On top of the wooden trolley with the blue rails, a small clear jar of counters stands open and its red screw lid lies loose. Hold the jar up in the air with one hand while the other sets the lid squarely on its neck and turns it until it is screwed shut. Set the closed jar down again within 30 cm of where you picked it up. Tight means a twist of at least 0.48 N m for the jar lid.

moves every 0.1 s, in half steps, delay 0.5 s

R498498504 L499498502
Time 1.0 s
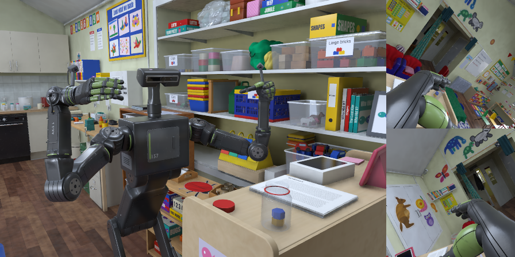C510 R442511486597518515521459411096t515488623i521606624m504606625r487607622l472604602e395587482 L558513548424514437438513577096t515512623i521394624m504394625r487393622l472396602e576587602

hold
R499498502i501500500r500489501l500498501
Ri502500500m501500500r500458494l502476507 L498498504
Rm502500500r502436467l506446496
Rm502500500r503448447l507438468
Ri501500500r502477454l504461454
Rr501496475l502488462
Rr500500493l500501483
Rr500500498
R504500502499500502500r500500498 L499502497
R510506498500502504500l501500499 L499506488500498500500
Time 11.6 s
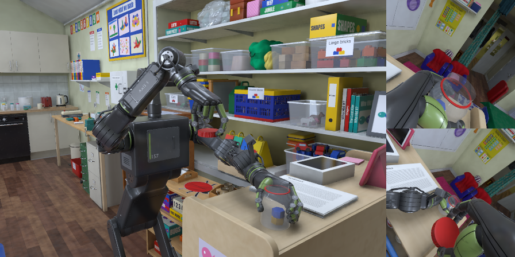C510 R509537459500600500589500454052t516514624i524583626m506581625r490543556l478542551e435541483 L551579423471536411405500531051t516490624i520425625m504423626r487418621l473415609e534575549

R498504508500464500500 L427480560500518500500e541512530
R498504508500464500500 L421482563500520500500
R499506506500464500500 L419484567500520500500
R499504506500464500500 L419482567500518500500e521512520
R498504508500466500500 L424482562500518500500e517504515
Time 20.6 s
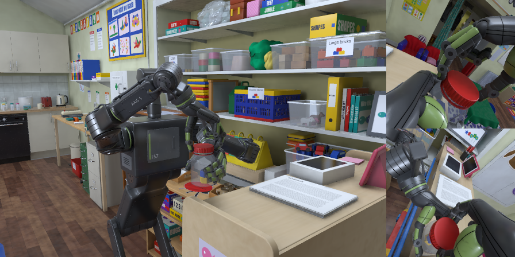C510 R507549461500600500594500535054t515512624i524582625m506580625r490540565l479539559e429536484 L505565457443535425421501561050t515490623i521426625m504424625r488419621l472417609e556578563

R500498504500522500500r500501497l500500498
R500498504500546500500e458492494
R498498504500572500500
R498498504500590500500r500501498l500501498
R500498504500598500500
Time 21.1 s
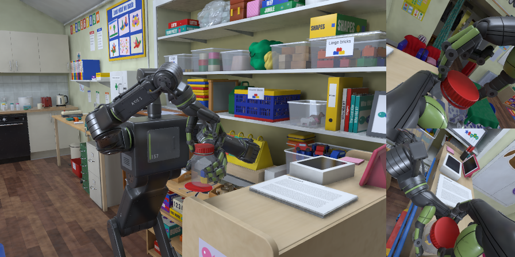C510 R507549461500600500594500535052t515514624i524582625m506580625r490540561l479540555e429536483 L505565457443535425421501561050t515490623i521426625m504424625r488419621l472416609e556579564

R502498505500598500500e485456521
R504498504500598500500t504534492r499501499l500501499
R503498504500600500500
R503498504500600500500 Lt502470496
R502498501499600502500e564456537
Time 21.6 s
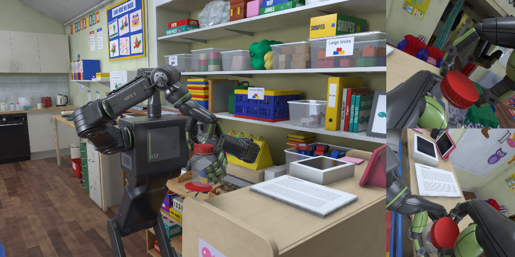C510 R506549461500600500597500477052t514513624i524581625m506579625r490541557l479540552e416531484 L505565457443535426421501561050t515490623i521426625m504424625r488419621l472416609e556578564

R502496501499602502500
R501496503498598499500
R501498503498582499500
R499498502499566502500t511535492i498484498r500501499e570498531
R497498501499556502500t516536492
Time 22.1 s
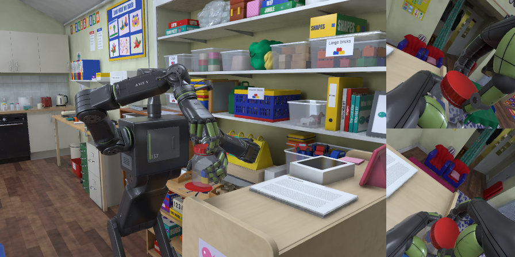C510 R506549461500600500542500409052t514513624i524581625m505579625r490542556l478542551e423519492 L506565457443535426421501561050t515490623i521426625m504424625r488419621l472416609e556578564

R497496501500548500500t519536492
R497496501500538500500t521536492i497486497
R496498498500530500500t522536491 Lt502473497i499515498m500510496r500506499l501502500
R498498499500520500500t524537491
hold
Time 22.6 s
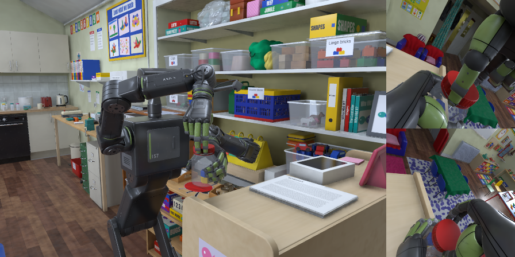C510 R507549461500600500470500405051t504513623i525578625m507579625r490542556l478542551e441516500 L505565457442535426422500562049t515489623i521426625m504425625r488420621l472416609e556578564

R496498500t526537491i496486497
hold
hold
R498498499499504502500t515529495i497489498m499488497 Lt503473497l500503500
R498498499499500502500t507510500i499496499m499496499
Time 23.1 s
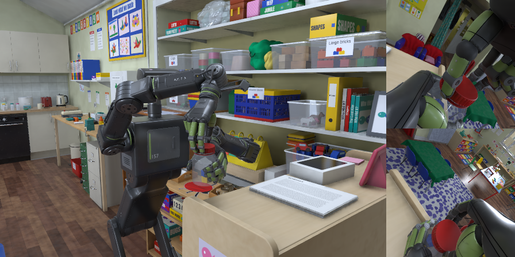C510 R507549461501600500449501414051t504512623i525577625m507579625r490543556l478542551e447517502 L505565457441535427422500563046t515488623i521426625m504427625r488421621l473417609e556578564

R498498499499494502500t499499500i500501500m500501500
R497498501500490500500t500497500i500503500m500504500
R496500503500490500500t500496500i500506500m500506500 Li500516497l500503501
R496498503500490500500t506487500i500516500m500516500r500499504l500499504
R498490504t509485500i500516500m500515500r500499503l500499503
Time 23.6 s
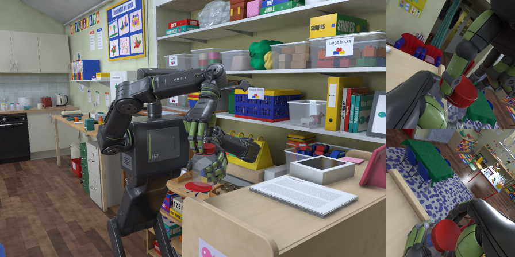C510 R507549461500600500450500413052t506511623i525578625m507579625r490543556l478542551e446517502 L505565457441535427422500563046t515488623i521426625m504427625r488422621l473417609e556578564

R498482504500498500500t510489501i499512500m500511500r500498507l501498506
R492470503497496501500t505498501i499504500r500499504l500500503 L502498501l500501500
R481462502493490501500t502503501l500500503e480480508 L505500498
R462466501486484502500t500504500r500500502l500500502 L514506489499500502500
R445476497481478502500r500500502 L527512478497502501500
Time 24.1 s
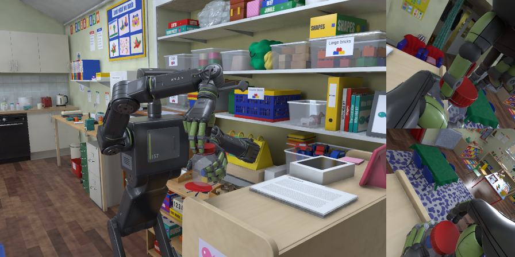C510 R507549461500600500459500409073t508501624i525589626m506589626r490542558l478541553e443516501 L505565457443535426421501561046t516488623i521427624m504427624r488422621l473418609e556578564

R436486494479474503500t500501500r500500502 L539522464496502503500e503504504
R431492494479470503500r500500502l501500501 L547532456496502503500e499508502
R433496495476470503500 L542540465498502504500
R433496495476470503500l501500501 L530542477498502504500
R432496497476470503500 L516538490
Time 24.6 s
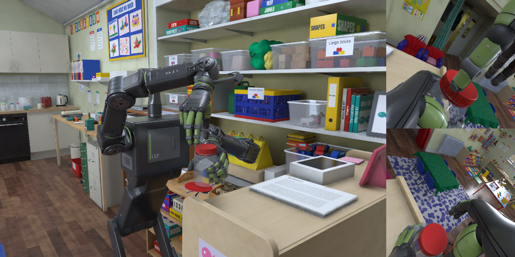C510 R501541460499600492467492406085t515497624i524596626m506596626r490541563l478540558e433511501 L508566455443534425421501561046t516488623i521427624m504427624r488422621l473417609e556580564

R432494497476470503500l500499501 L504532500
R436496499479472503500e406528499 L500520504
R443496498480476503500 L498508504
R460496500486482502500 L501502503
R478498500490488502500 Lt500473497
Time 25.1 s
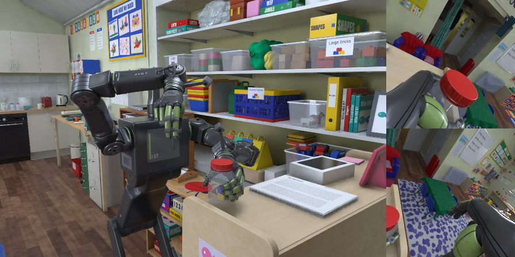C510 R483540457502595470494470405084t515497624i524596626m506597626r490541565l479540559e404513497 L518576446440531426422500563046t516488623i521427624m504427624r488422621l473417609e555584565

R491498500
R499498502
hold
hold
L501500503t500479499i499511499m500506498r500504499
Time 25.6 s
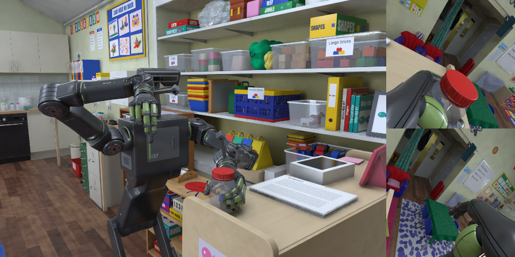C510 R469539455508589455515454413084t515497624i524596626m506597626r490541566l478539560e384520497 L518580446440531426422501563046t516488623i522427624m504427624r488422621l473417609e555586565

L501500503500498500500t500493500i500504500m500502499r500501500l500501500
Lt500501500i500499500m500499500r500499500l500499500
L501498503500496500500t500502500i500497500m500497500r500497500
Lt500503500i500496500m500495500r500495500l500494500
Lt500515500i500480500m500482500r500490500l500490498
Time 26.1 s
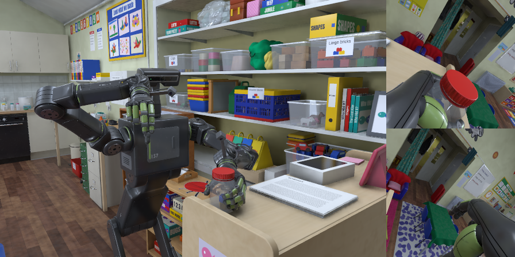C510 R468539455508588454516453413084t515497624i524596626m506597626r490541566l478539560e384521497 L518580446440531426422500563046t515489623i521427625m504427624r488422621l473417609e555586565

Lt500519500i499471499m500471500r500482500l500486496
Lt500519499m500478500l500491497
Lt500506500i499491500m500490500l500495498
Lt500498501i500502501r500494501l500497498
L502496505
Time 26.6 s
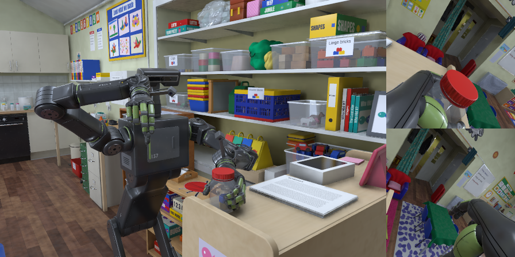C510 R468539454508588454516453413084t515497624i524596626m506597626r490541566l478539560e384521497 L518580446442531425421501561061t515496624i522419625m504420625r488416621l473411609e554587565

L504496506t500496501
L509494513t500497501i500503501m500502500r500506500l500503502
L516490522t500492502i500505501m500503500
L524482532t499500500i500500499m500499500r500499500l500499500e528486523
L532476543504500497500i500498499m500498500e537476530
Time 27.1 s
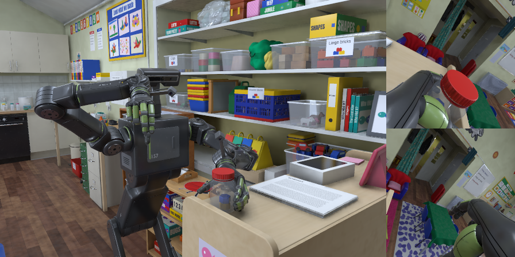C510 R468539454508588454516453413084t515497624i524596626m506597626r490541566l478539560e384520497 L518580446442531425421501561096t516510624i521397625m504399625r487399621l473401605e554587565

L539464551510502494500e543460535
L542452555514502489500e543442535
L544442556521502481500t500501500
L542438555526502480500
L537440550526504480500
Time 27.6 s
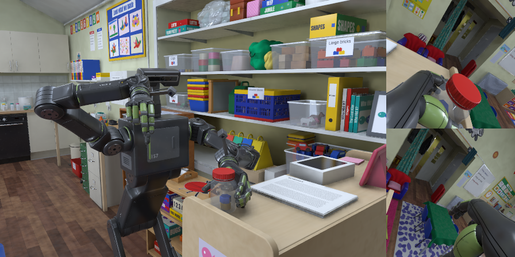C510 R468539454508588454516453413084t515497624i524596626m506597626r490541566l478539560e384521497 L522578451442531425421501561089t515505625i521401626m504400625r487401622l473401605e560584570

L530448542522504482500
L523462530516502486500
L515474519511500492500
L508486511
hold
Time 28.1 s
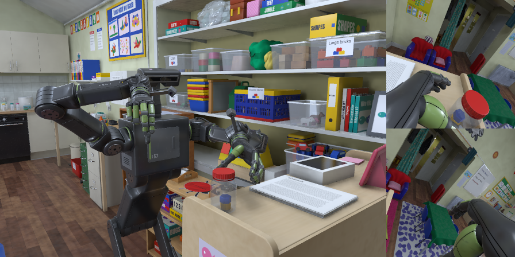C510 R468539455508588454516453413084t515497624i524596626m506597626r490541566l478539560e384521497 L533565465447551433422500562094t515508624i521399625m504399625r487398622l473399604e569566579

hold
hold
hold
hold
hold
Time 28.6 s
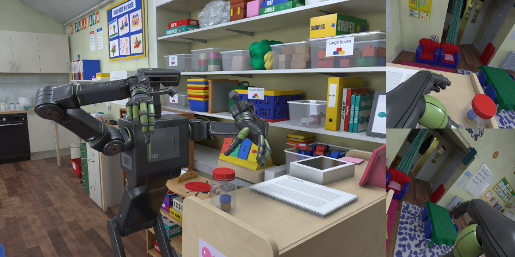C510 R468539454508588454516453413084t515497624i524596626m506597626r490541566l478539560e384521497 L538558471451563440422500563094t515508624i521399625m504399625r487398622l473399604e570559580

hold
hold
hold
hold
hold
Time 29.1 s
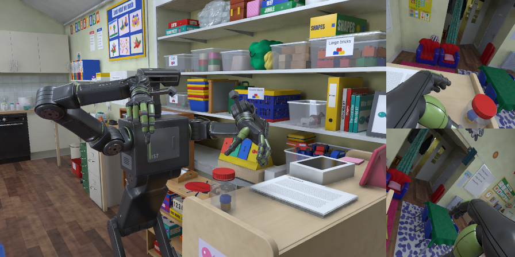C510 R468539455508588454516453413084t515497624i524596626m506597626r490541566l478539560e384521497 L538558471451563439422500563094t515508624i521399625m504399625r487398622l473399604e570559580

hold
hold
hold
hold
hold
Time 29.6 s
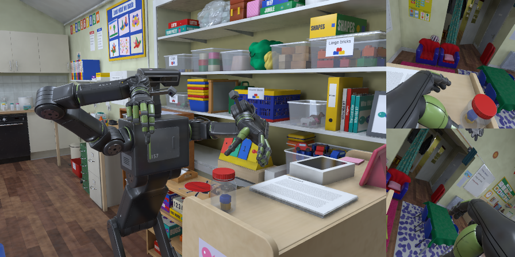C510 R468539454508588454516453413084t515497624i524596626m506597626r490541566l478539560e384521497 L538558471451563439422500563094t515508624i521399625m504399625r487398622l473399604e570559580

hold
hold
hold
hold
hold
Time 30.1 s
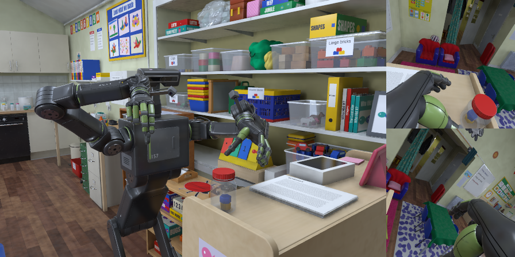C510 R468539454508588454516453413084t515497624i524596626m506597626r490541566l478539560e384521497 L538558471451563439422500563094t515508624i521399625m504399625r487398622l473399604e570559580

done
